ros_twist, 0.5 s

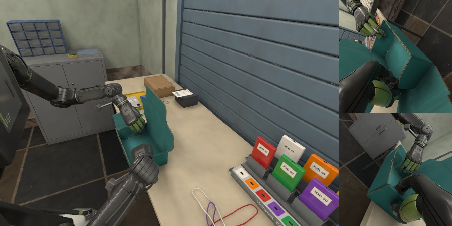R 439 -106 48, 31 26 -92, -4 97 26, 10, tips 13 41 120, 24 66 125, 7 65 124, -10 43 57, -22 42 51. L 474 122 38, 42 1 -91, -2 100 0, 0, tips 15 -40 123, 21 -51 125, 5 -52 125, -12 -52 120, -27 -53 108. Base. Camera 319 -568 592, 36 76 -55, 91 -42 2

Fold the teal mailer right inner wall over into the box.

right_twist: {linear: {x: 0.000, y: -0.003, z: 0.004}, angular: {x: 0.46, y: 0.01, z: -0.01}}
right_gripper: {position: 0.000}
right_thumb: {thumb_x: 0.001, thumb_y: 0.002, thumb_z: -0.002}
right_index: {index_x: -0.002, index_y: -0.005, index_z: -0.005}
right_middle: {middle_x: 0.000, middle_y: -0.004, middle_z: -0.004}
right_ring: {ring_x: 0.000, ring_y: 0.001, ring_z: -0.002}
right_little: {little_x: 0.000, little_y: 0.000, little_z: 0.000}
left_twist: {linear: {x: 0.001, y: -0.001, z: 0.000}, angular: {x: 0.00, y: 0.00, z: 0.00}}
left_gripper: {position: 0.000}
left_thumb: {thumb_x: 0.000, thumb_y: 0.000, thumb_z: 0.000}
left_index: {index_x: 0.000, index_y: 0.002, index_z: -0.001}
left_middle: {middle_x: 0.000, middle_y: 0.000, middle_z: 0.000}
left_ring: {ring_x: 0.000, ring_y: 0.000, ring_z: 0.000}
left_little: {little_x: 0.000, little_y: 0.000, little_z: 0.000}
cmd_vel: {linear: {x: 0.000, y: 0.000}, angular: {z: 0.000}}
